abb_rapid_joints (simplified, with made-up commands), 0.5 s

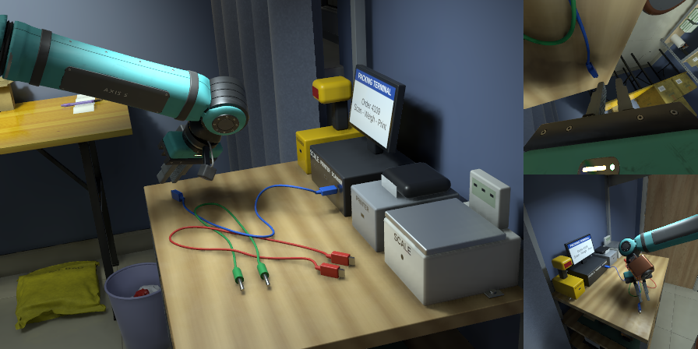R joints -5 8 106 35 95 -110, 603 172 879, -47 53 -71, -87 -41 28, 19. Camera 500 -1044 1338, 22 90 -37, 96 -27 -9
MoveAbsJ [-4.8,7.9,106.1,34.6,95.5,-109.9], v10, fine, tool0;
g_MoveTo 18.8;

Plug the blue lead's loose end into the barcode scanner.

MoveAbsJ [-4.8,8.3,108.0,35.0,92.4,-109.5], v30, fine, tool0;
